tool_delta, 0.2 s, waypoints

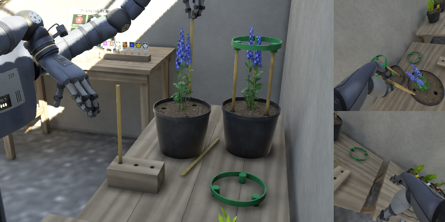R -227 332 864, 0 100 0, 92 0 -39, 96, tips 15 -12 123, 21 106 124, 4 106 125, -13 107 122, -28 104 102. L 91 174 1387, -1 100 0, -74 -1 67, 3, tips 15 -39 124, 24 -58 125, 6 -56 125, -10 -43 56, -22 -41 51. Base. Camera 686, 0 37 93, 100 0 0

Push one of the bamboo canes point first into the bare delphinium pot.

R500499500 L497474514500499499497t501492497i499504499m500503499r500500500l501501501 B500500500
